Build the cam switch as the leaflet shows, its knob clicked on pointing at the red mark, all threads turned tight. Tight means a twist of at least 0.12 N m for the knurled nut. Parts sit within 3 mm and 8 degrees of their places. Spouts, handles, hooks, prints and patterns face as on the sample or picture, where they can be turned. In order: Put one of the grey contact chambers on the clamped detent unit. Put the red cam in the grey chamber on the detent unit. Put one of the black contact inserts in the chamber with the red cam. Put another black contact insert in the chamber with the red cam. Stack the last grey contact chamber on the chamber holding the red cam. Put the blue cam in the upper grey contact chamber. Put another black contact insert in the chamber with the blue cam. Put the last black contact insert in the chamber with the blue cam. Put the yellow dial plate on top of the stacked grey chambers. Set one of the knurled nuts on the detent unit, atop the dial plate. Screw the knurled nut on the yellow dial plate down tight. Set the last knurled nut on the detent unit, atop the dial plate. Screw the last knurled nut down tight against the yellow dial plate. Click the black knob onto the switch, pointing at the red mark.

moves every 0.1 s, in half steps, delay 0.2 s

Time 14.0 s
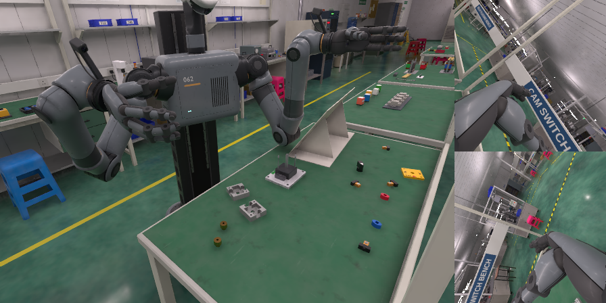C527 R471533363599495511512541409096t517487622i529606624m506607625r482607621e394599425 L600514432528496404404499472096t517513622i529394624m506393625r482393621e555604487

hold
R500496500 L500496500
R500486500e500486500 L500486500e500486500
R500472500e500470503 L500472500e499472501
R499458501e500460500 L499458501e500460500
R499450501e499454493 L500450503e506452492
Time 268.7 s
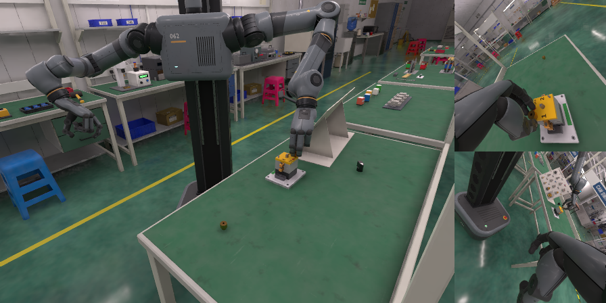C527 R367585451487596477599515507036t517510614i527582615m506544574r487540567e344537544 L551597433500600500531500595020t515469622i525432624m506434624r487458557e594501524

L498500499500486500500i500503501r500501505
L495502497500470500500i500503500m500501500r500500504
L498502496500448500500
L498500499500430500500
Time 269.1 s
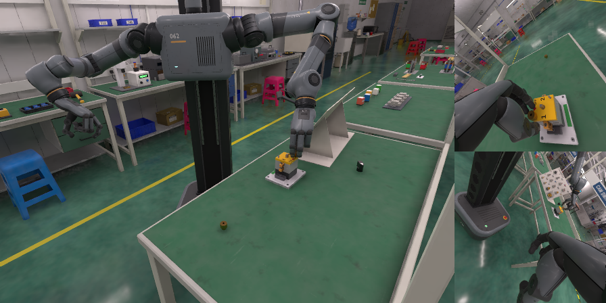C527 R367585451487596477599515507036t517510614i527582615m506544574r487540567e344537544 L551597433500600501524499597027t517474624i526431625m506432625r487460564e594503525

L498498499498422499500
L498498499498422499500r500500501
L498500499500422500500e487580469
L500502500501428498500
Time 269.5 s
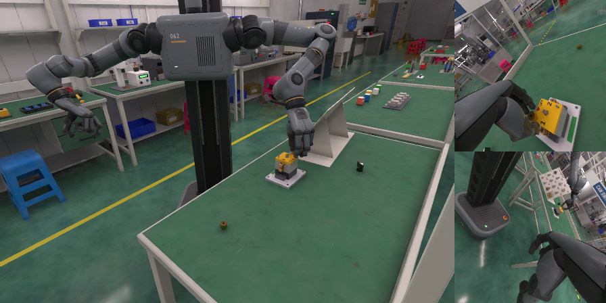C527 R367585451487596477599515507036t517510614i527582615m506544574r487540567e344537544 L551597433500600500471500596025t517474624i525432625m506432625r487460566e594520529

L499500502501456498500
hold
L502500501501498498500
hold
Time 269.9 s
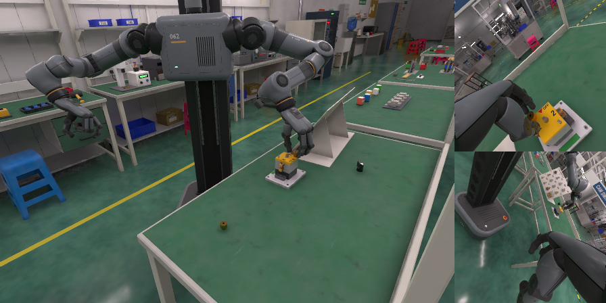C527 R367585451487596477599515507036t517510614i527582615m506544574r487540567e344537544 L550597433500600499435500576026t517474624i525432625m506432625r487460567e591535523

hold
hold
hold
Lt500495500i499506500m500505500
hold
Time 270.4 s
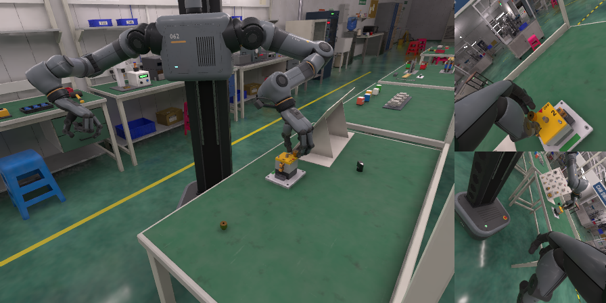C527 R367585451487596477599515507036t517510614i527582615m506544574r487540567e344537544 L551597433500600500435500576026t517474624i525432625m506432625r487460567e591536522

Lt500495500i499506500m500505500
Lt500495500i499506500m500505500
Lt500496500i500502500m500505500
L499500502t500496500i500501499m500501500
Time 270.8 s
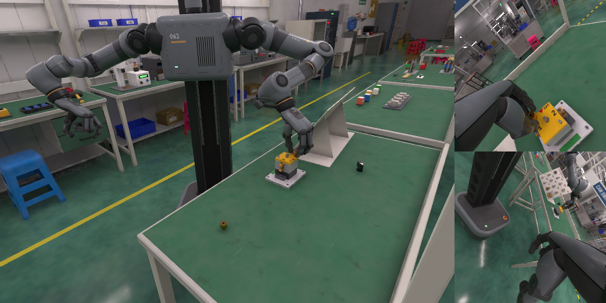C527 R367585451487596477599515507036t517510614i527582615m506544574r487540567e344537544 L551597433500600500435500576016t517470624i525437625m506437625r487460567e591536523

Lt501494498i499506498m500504498
Lt502482493i499513496m500509495r500500498
Lt503476490i499517495m500513494r500500497
Lt503474488i499518493m500514493
Lt504473488m500514493r500500497
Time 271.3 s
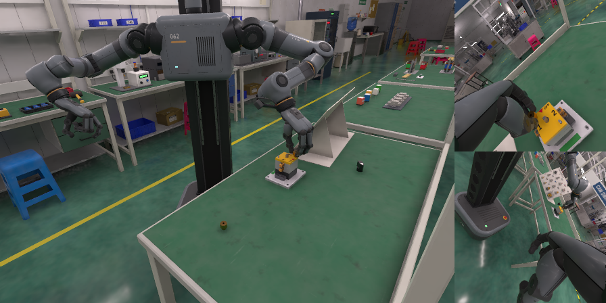C527 R367585451487596477599515507036t517510614i527582615m506544574r487540567e344537544 L551597433500600500435500576011t517466623i525439625m506439625r487460567e591536523

Lt504472487i498519492m500515493r500500497
Lt505469485i498520491m500516492r500500497
Lr500500497
Lr500500497
L500498500500508500500
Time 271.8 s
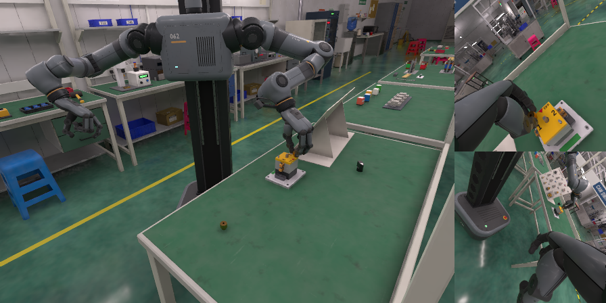C527 R367585451487596477599515507036t517510614i527582615m506544574r487540567e344537544 L551597433500600500435500576009t516465623i525440625m506440624r487460562e591536523

L502498501502522501500r500499498
L501498503502532501500t504471487i498519493m500514493r500499498
L499498502500534500500t503476490i499516494m500511495
L499498502499536502500t503473488i498518493m500513494r500499499e509454516
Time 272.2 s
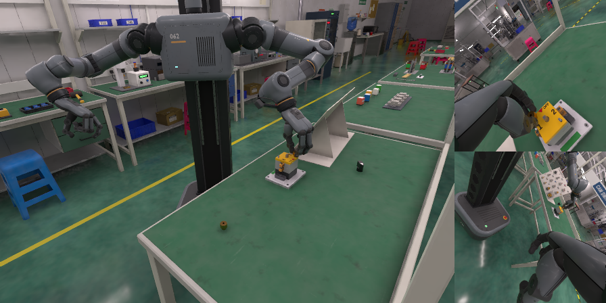C527 R367585451487596477599515507036t517510614i527582615m506544574r487540567e344537544 L551597433500600500438500579009t517465623i525440625m506440624r487460559e592533524

L500498500499536502500t502470486i498520492m500514493
L500498500500534500500t502469485i498521491m500515492r500498499
L499498502500534500500
L500498500499536502500t500469485
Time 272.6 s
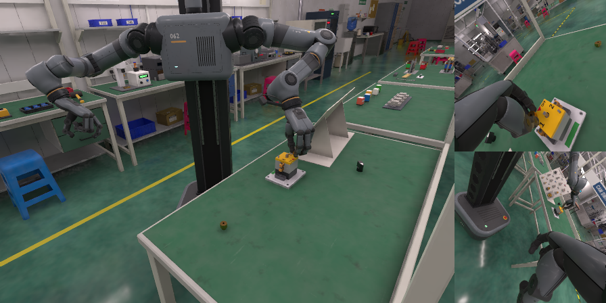C527 R367585451487596477599515507036t517510614i527582615m506544574r487540567e344537544 L551597433500600500461500592008t519465623i525439625m506441624r487459557e594524527

L500498500499536502500t499470485
L499498502500536500500
L500498500500536500500e503454492
L500498500500530500500
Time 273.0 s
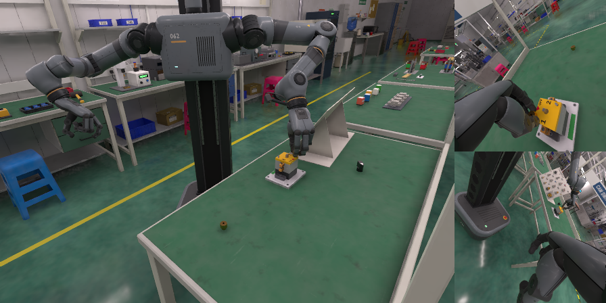C527 R367585451487596477599515507036t517510614i527582615m506544574r487540567e344537544 L551597433500600500486500599008t521465623i525439625m506441624r486457556e594517530

L500498500500520500500
L500498500502514501500
L500498500502512501500t497470486i498522491m500514493
L499498502500512500500
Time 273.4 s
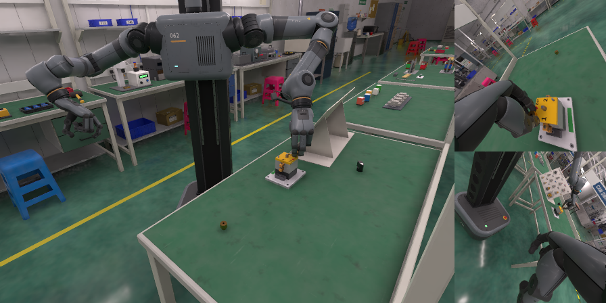C527 R367585451487596477599515507036t517510614i527582615m506544574r487540567e344537544 L551597433500600499511500599008t521464623i525439625m506441624r486457556e595510528

L499498502500512500500
L500498500500512500500
L500498500500514500500t495470486
L500498500502514501500
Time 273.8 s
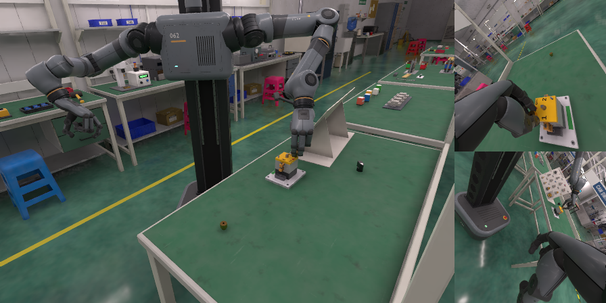C527 R367585451487596477599515507036t517510614i527582615m506544574r487540567e344537544 L551597433500600500519500598008t521464623i525439625m506441624r486457556e595507527

L500498500502512501500
L499500502500512500500
L498500503500512500500t509473487i498523490m500510494
L497502508502508501500t513481491i498522492m500511495e498494496
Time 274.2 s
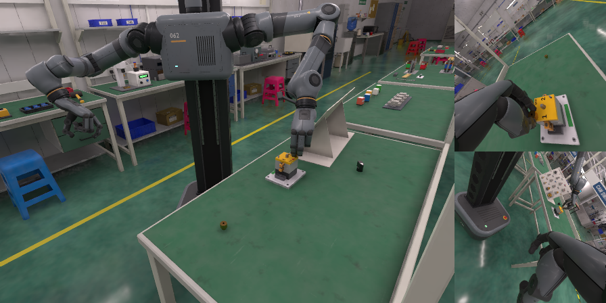C527 R367585451487596477599515507036t517510614i527582615m506544574r487540567e344537545 L552597433500600500528500596004t509462621i525438625m506444623r486457556e594503525

L497504508502504501500m500512494e501500503
Lm500512494
Lt512481491i498523491m500513493
L498504511i498523490m500514493
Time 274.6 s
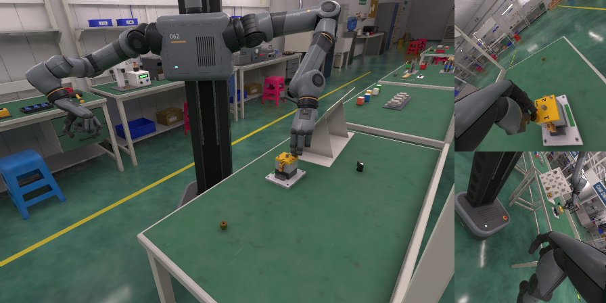C527 R367585451487596477599515507036t517510614i527582615m506544574r487540567e344537545 L551596432500600499534501594000t508450617i525441625m506446623r486457556e594501523

Lt512480490
Lt512480490i498524490m500515492
Lt507489496i499512496m500508496
L498504511t500500499i500500501m500500499
Lt500501500i500499500m500499500e502508508
L499502509t500503500i500499499m500498499
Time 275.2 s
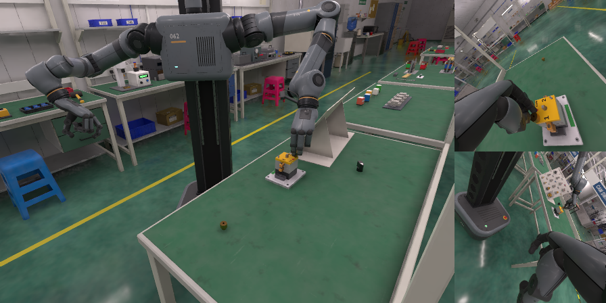C527 R367585451487596477599515507036t517510614i527582615m506544574r487540567e344537544 L551596432500600499535501594000t508450618i524442626m506446624r486457556e594501524

Lt501504501i500499499m500498500e500512507
Lt501504501i500499499m500498500
Lt503517504i501493499m500490501r500501504
Lt506526505i501492498m500485501r500503506
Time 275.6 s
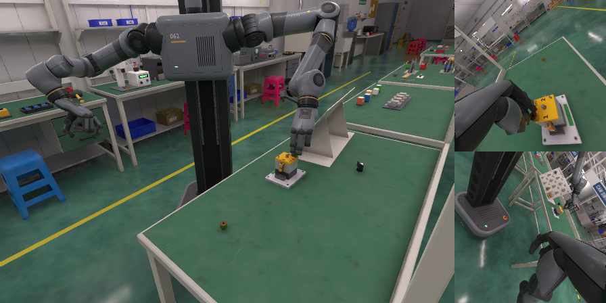C527 R367585451487596477599515507036t517510614i527582615m506544574r487540567e344537544 L551596432500600499535501594000t507451617i525437627m506443624r486457556e594503525

Lt507530505i501493498m500485500r500502507
Lt509526504i500498499m500495500r500501506
Lt506507502i500501500m500501500r500500504
L498504506501492498500t503496501i500502500r500500503
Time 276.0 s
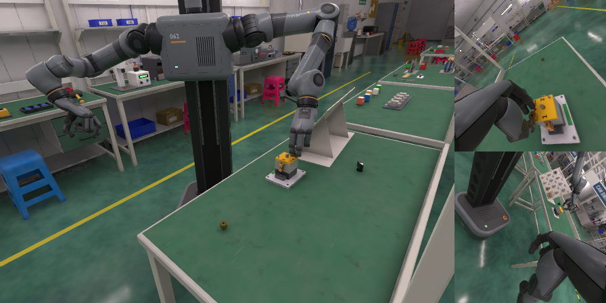C527 R367585451487596477599515507036t517510614i527582615m506544574r487540567e344537544 L551596433500600500535500594025t512472622i526430625m506430625r487460562e594503525

L495508514503478499500t500491500m500503500
L494506515502462501500i500501500
L494504508500450500500
L498502503501442498500e492578519
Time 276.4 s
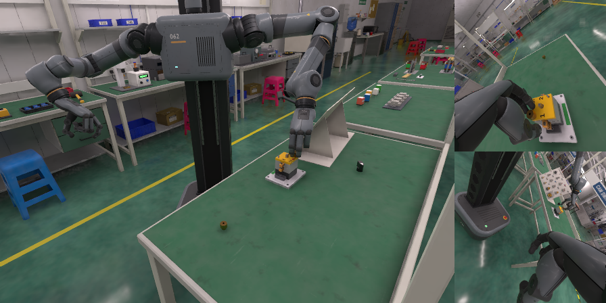C527 R367585451487596477599515507036t517510614i527582615m506544574r487540567e344537544 L551597434500600501527499596030t517478623i525431624m506431625r487460566e594507528

L501502503501438498500m500505499
L499502502500450500500e492550497
L501500503500476500500i500501500m500506498
hold
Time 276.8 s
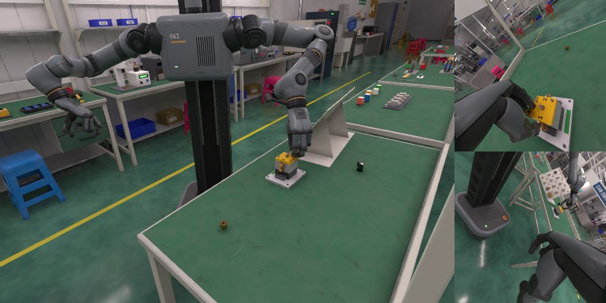C527 R367585451487596477599515507036t517510614i527582615m506544574r487540567e344537544 L550598435500600501486499599028t517475623i526431625m506429626r487460566e593523533

Li500502500m500506498
Lm500507498
Lt500496500i500501500m500503499
Lm500502499
hold
Lt500497500m500502499
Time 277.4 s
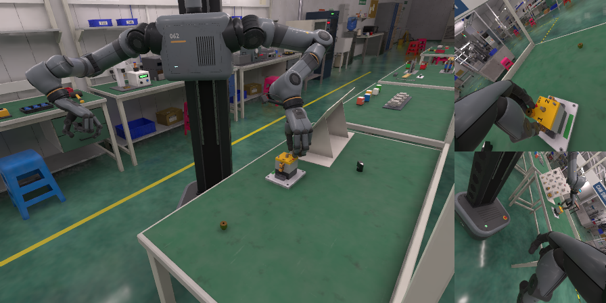C527 R367585451487596477599515507036t517510614i527582615m506544574r487540567e344537545 L550597435499600500475500597027t517474623i526431625m506430625r487460566e593526533

Lm500502499
Lt500497500m500502499
Lm500501499
Lt500498501
Lt500498501m500501500
Lt500497500m500501500
Lt500495500
Lt500495500m500501500
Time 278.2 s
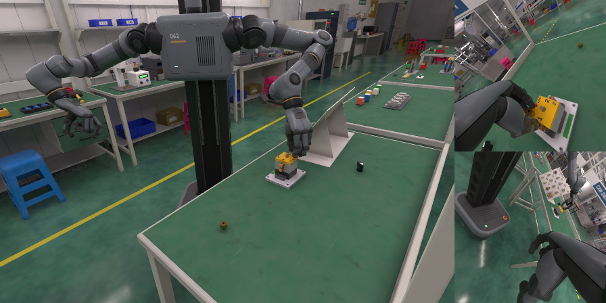C527 R367585451487596477599515507036t517510614i527582615m506544574r487540567e344537544 L550597435499600500475500597022t517467624i526430625m506428625r487460566e593526533

Lt500496500
Lt500495500
Lt500495499
Lt500496498i500504499m500503499
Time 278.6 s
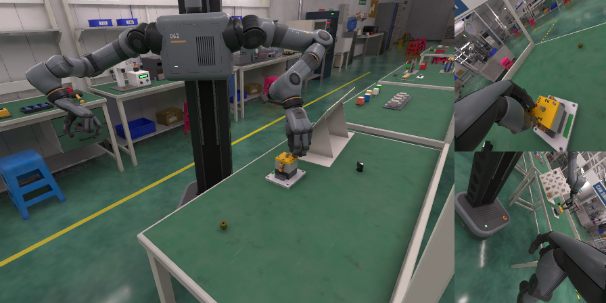C527 R367585451487596477599515507036t517510614i527582615m506544574r487540567e344537544 L550597435499600500475500597017t517463624i526430625m506428625r487460566e593526533

Lt501487494i499510497m500509497r500500498
Lt503477489i499516496m500515495r500500497
Lt504471484i498520494m500518493
Lr500500497
Lr500500497
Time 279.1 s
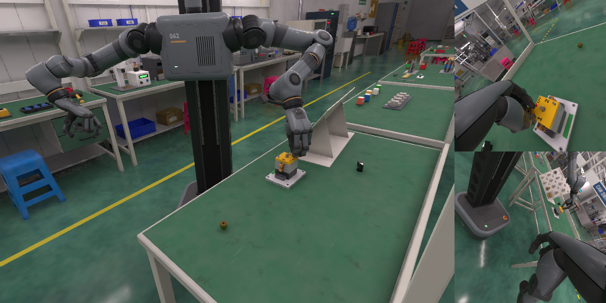C527 R367585451487596477599515507036t517510614i527582615m506544574r487540567e344537544 L550598435499600500475499597009t517456622i525432625m506430624r487459564e593526533

L503500502t506473485
Lr500500497
hold
hold
L505500503501514498500r500499498
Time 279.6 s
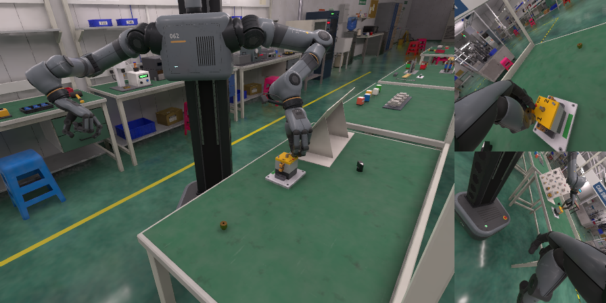C527 R367585451487596477599515507036t517510614i527582615m506544574r487540567e344537545 L550598435499600500476500597008t516456622i525433624m506430624r487459560e593526533

L507500504501530498500
L508500503502536501500
L508500503502536501500r500499498
L508500503500536500500
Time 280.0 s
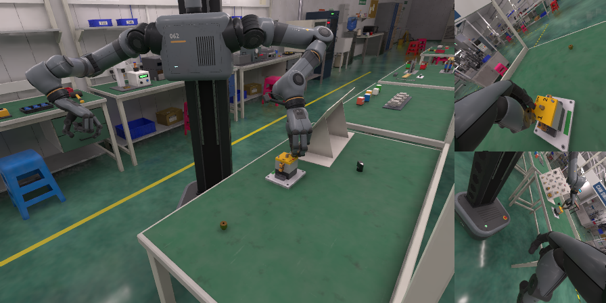C527 R367585451487596477599515507036t517510614i527582615m506544574r487540567e344537544 L550598435500600501490499599007t517455622i525433624m506430624r487459558e593523533

L507500504500538500500
L507500504500538500500
L507500504500538500500
L507500504500538500500t500475486i498521493r500499500
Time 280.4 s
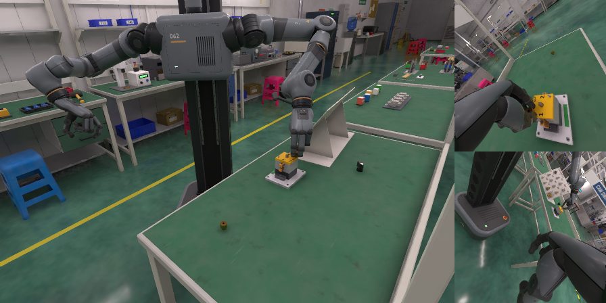C527 R367585451487596477599515507036t517510614i527582615m506544574r487540567e344537544 L551598435500600501517499599007t521455621i526431625m506431624r486458556e594513532

L505500503501536498500e496448466
L503500502501522498500t497477487
L501500503
L499500504502504501500t495476487m500512495
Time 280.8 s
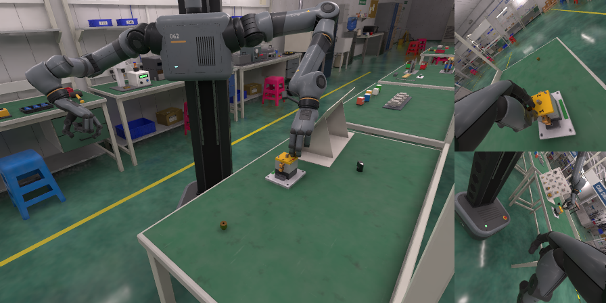C527 R367585451487596477599515507036t517510614i527582615m506544574r487540567e344537544 L552598435500600501541499591006t524454621i526430625m506433624r486457556e594502526

L501498503500500500500
hold
Lt494476487
L502500501
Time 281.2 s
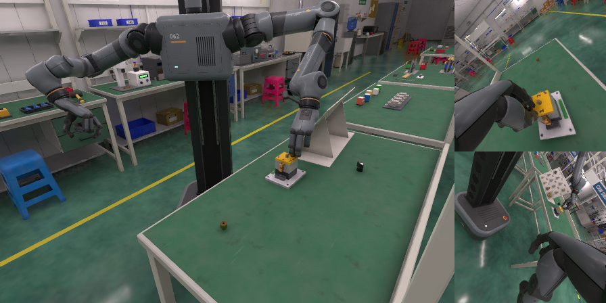C527 R367585451487596477599515507036t517510614i527582615m506544574r487540567e344537545 L552598435500600500541500591006t523454621i526430625m506433624r486457556e594501526

hold
hold
L502498501t497481490i499518495m500510496
Lt497492497i500507499m500504499e501500503
